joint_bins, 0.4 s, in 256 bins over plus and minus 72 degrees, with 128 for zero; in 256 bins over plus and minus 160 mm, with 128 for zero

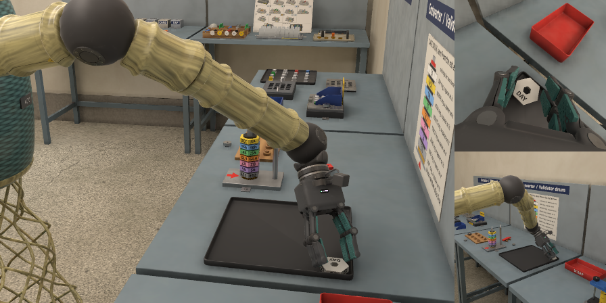R joints 109 25 39 78 78 74 -56, 937 -361 40, 23 -63 -74, -94 -35 0, 54. Torso joints 659. Base. Camera 799 -1257 591, -7 93 -36, 100 7 -1

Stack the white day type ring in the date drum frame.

128 128 128 128 128 128 128 91 128 128 128 128
